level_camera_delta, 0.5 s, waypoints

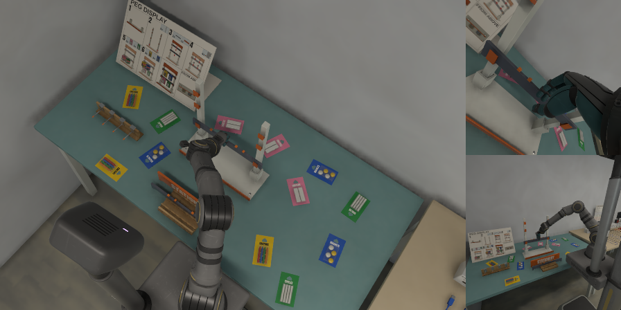R 11 1500 751, 8 99 9, 61 -12 79, 15, tips 12 26 105, 19 53 106, 5 54 105. Base. Camera 2453, 3 90 43, 100 -4 0

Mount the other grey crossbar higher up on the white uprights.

R380590333501500497503t501498500i501501500m500501500 B500500500
